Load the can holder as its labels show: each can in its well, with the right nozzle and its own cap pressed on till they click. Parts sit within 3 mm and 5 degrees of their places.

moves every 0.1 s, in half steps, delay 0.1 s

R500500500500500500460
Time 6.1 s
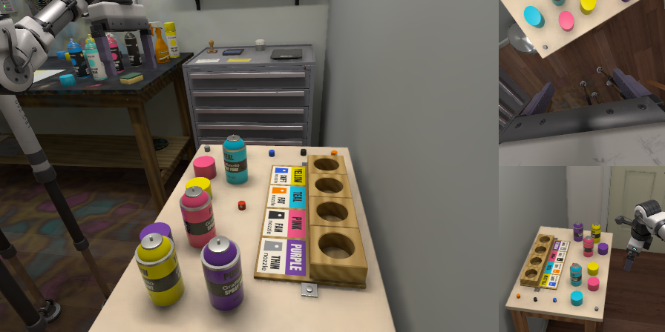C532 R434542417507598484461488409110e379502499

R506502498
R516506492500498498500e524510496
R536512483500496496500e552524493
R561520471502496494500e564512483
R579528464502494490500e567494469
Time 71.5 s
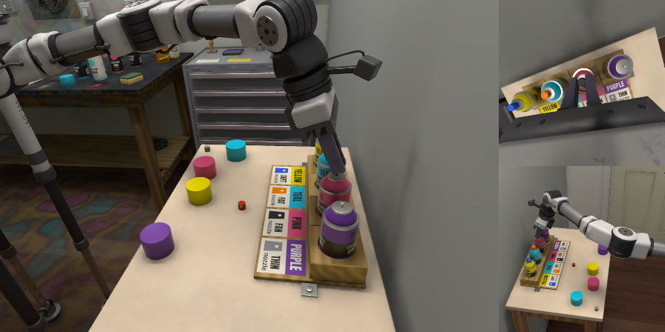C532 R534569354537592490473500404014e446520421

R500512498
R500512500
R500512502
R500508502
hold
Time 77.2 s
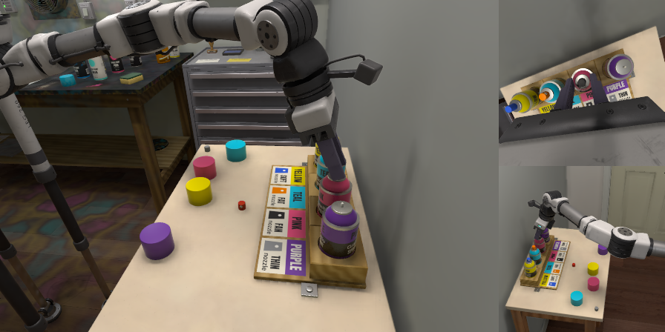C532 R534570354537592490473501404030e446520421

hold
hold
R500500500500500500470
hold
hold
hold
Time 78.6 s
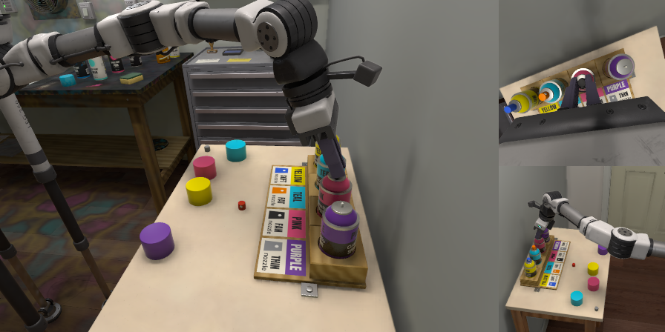C532 R534570354537592490473501404014e446521421

hold
R498494500
hold
R500496500
hold
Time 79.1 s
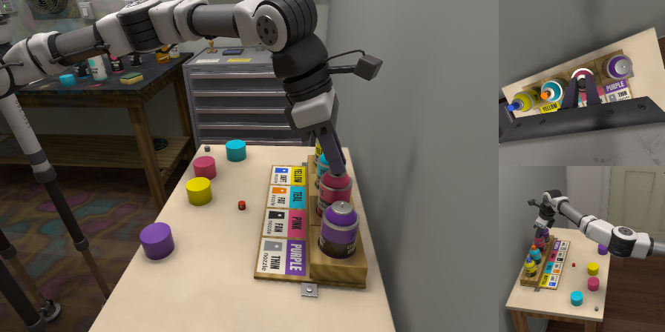C532 R533569354537592490473501404014e446520421

hold
hold
R500506502
R500514502500500500516
R500512500
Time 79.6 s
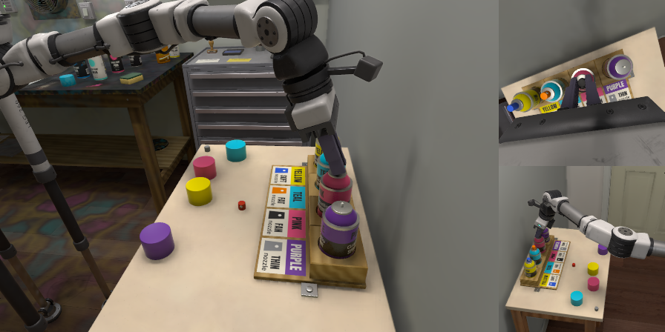C532 R534570354537592490473501404014e446520421

R500506500
hold
hold
hold
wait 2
R498490500
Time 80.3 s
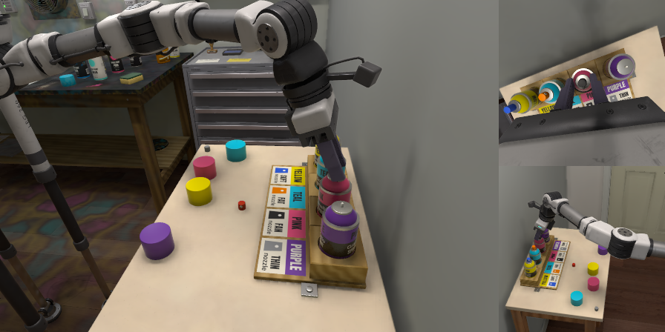C532 R534571354537592490473501404030e446521421

R496478502
R488474514
R475478530500498500500
R459488551500496502500
R443500567500494502500
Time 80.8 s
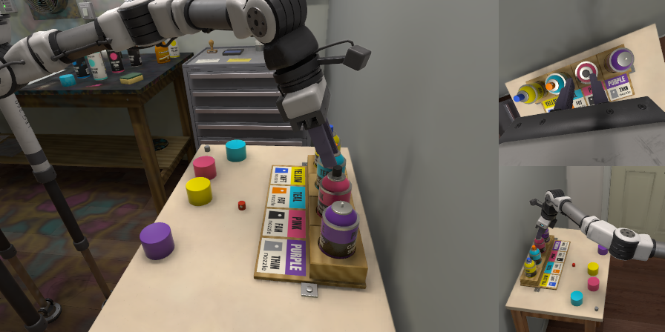C532 R530566358537592490474501403030e445518426

R434510577500494502500e474490608
R432518581500494502500
R432522581500492502500
R432522579500492504500
R432524579500492504500
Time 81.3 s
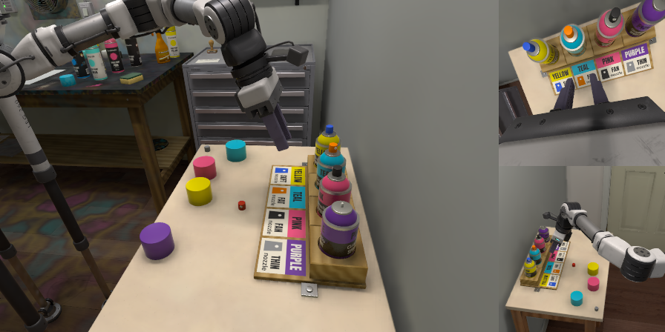C532 R512570379537593493480500402030e437514453

R434526579502492504500
R434526579502492504500
R432526581500490504500
R432528581500490502500
R432528579500492502500
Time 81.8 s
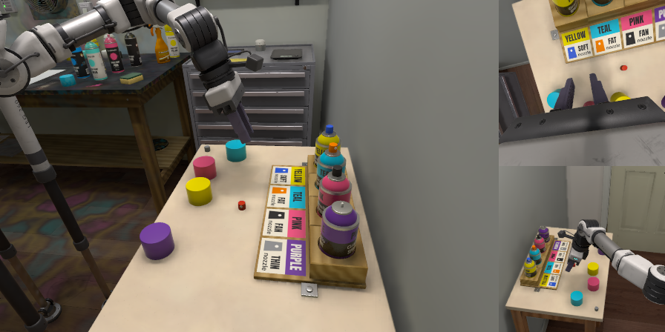C532 R494576401536593496488500401030e424512475

R434528577500492504500
R434528577500492504500
R434530577502494502500
R436532577502494502500
R443532569500494502500
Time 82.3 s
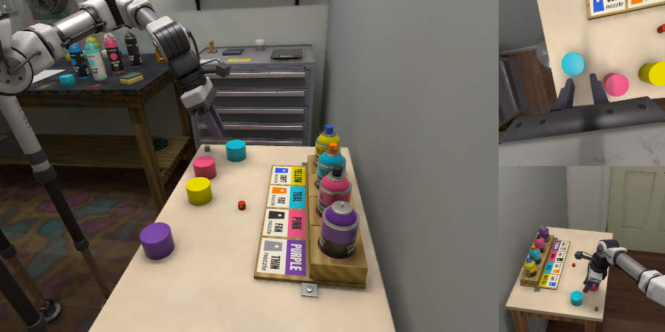C532 R477583420535594499494501400030e404513492

R451530559500496502500
R465526539
R482524520500498502500
R494518508
R500510502
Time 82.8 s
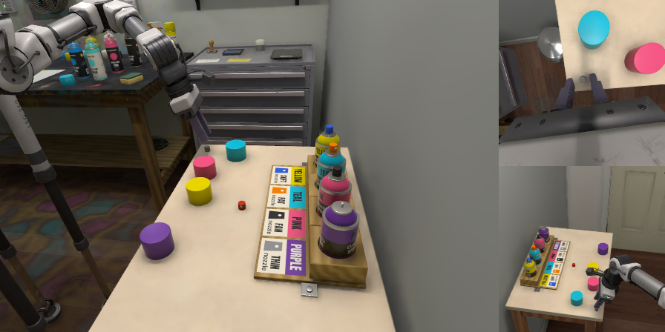C532 R466591433533594500498500400030e390516501

R500504500
R500502500
hold
hold
hold
R500512500
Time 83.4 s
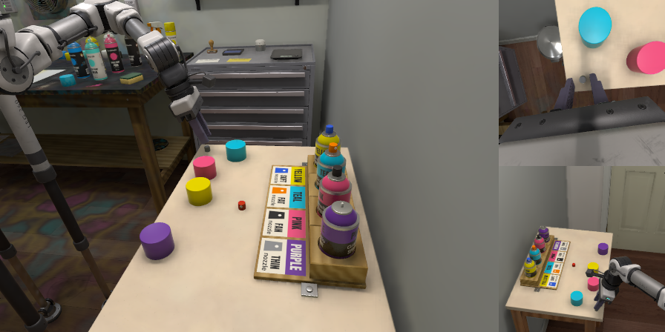C532 R466592433533594500498500400030e390517501

R502524502
R502532502
R500532500
R500524500
R500514500
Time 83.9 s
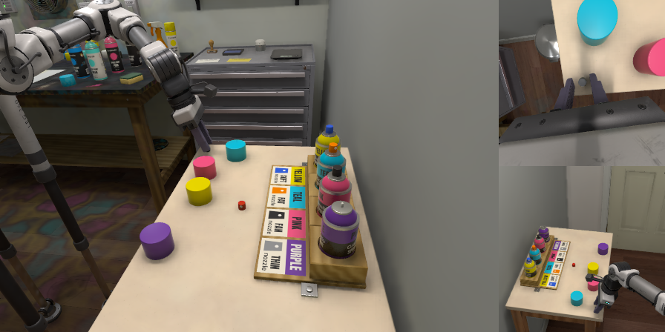C532 R466599434533594500498500400030e391520501

hold
hold
R500500500500500500470
hold
hold
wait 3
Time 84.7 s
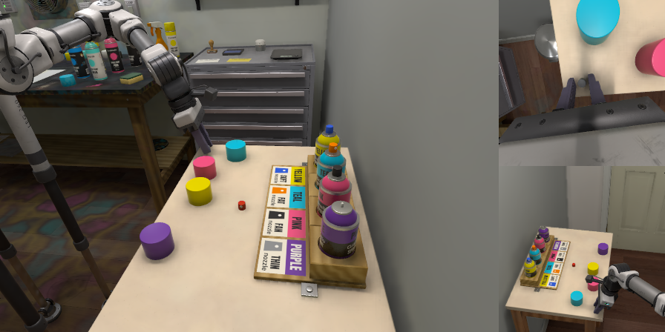C532 R466600434533594500498500400017e391521501

hold
hold
R500490500
R502478498
R510466484
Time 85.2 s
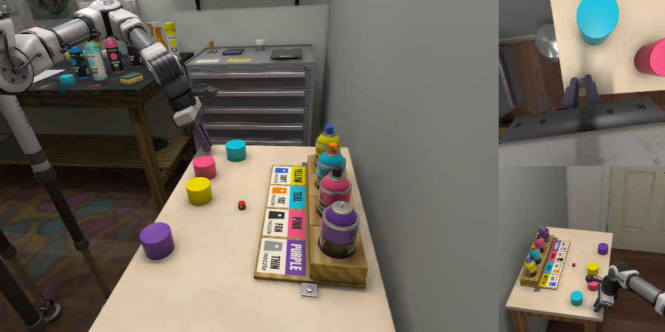C532 R466599433533594500498500400014e391521501

R523458464500502500500
R539458441500504500500
R549460425500506500500
R554464417500508500500
R556468415500508498500
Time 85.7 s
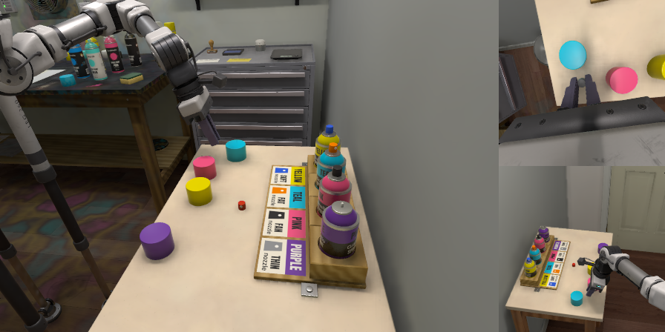C532 R475588420533594499495500400014e403516494

R556470413500508498500
R556470413500508500500
R556472413500508500500
R558474413500508500500
R558474413500508500500
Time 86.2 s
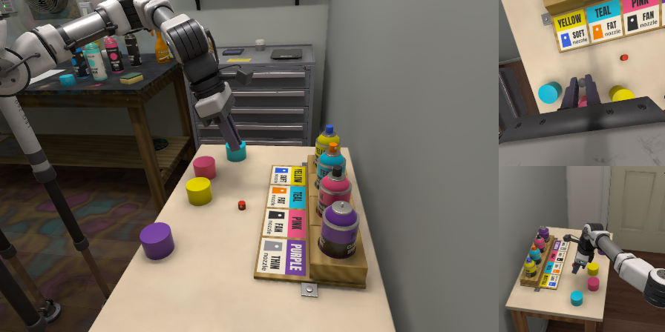C532 R491580396533594496487501401014e423514476

R558474413500510498500
R556476413498510498500
R556476413498510500500
R558478413500508500500
R558478413500508498500
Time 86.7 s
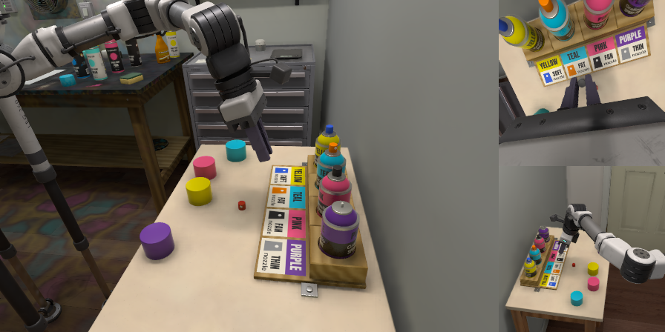C532 R506573372531595493478500402014e437515454

R558478413500508498500
R558478413500508498500
R558480413500508498500
R558482413500508498500
R554486419500506498500
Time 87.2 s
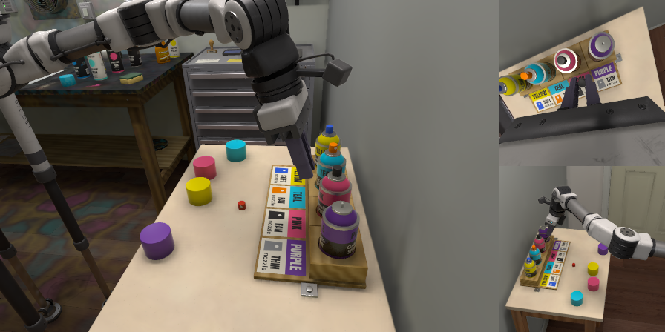C532 R522568348531595491471500404014e445517425

R547492429500504498500
R535500453
R521508474500502498500
R510512492
R504510500
